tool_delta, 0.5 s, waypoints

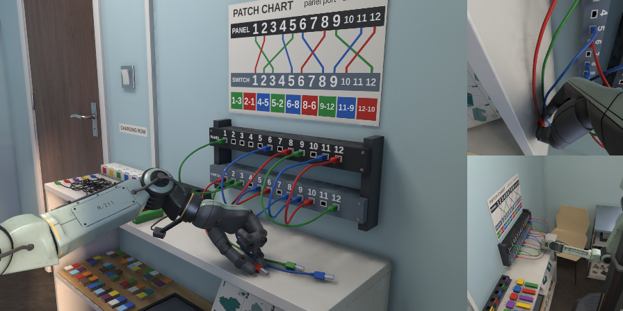R 43 395 783, 55 65 -52, 73 -7 69, 4, tips 18 40 149, 21 72 151, 8 53 89, -13 48 80. Base. Camera 411, 0 20 98, 100 0 0

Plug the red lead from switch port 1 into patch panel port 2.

R501500502498501500496t503519495i503479494m500500496r500500496 B500500500
